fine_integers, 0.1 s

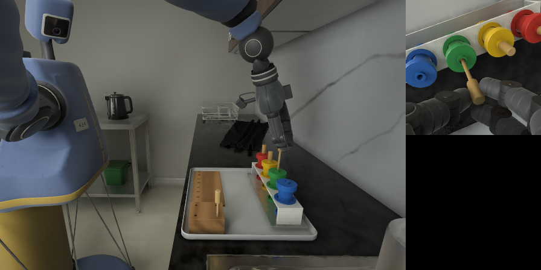R 795 -316 1054, 40 11 -91, 41 87 28, 2, tips 0 -12 176, 15 16 179, -15 8 176. Base. Camera 525 -839 1219, 9 96 -26, 100 -9 1
79528,-31616,105404,6636,26766,2949,178,0,-1240,17642,1517,1568,17864,-1517,808,17620,0,0,0

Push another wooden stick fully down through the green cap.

79516,-31687,102328,6604,26757,2952,0,0,-803,17454,1517,886,17665,-1517,819,17617,1,4,-2
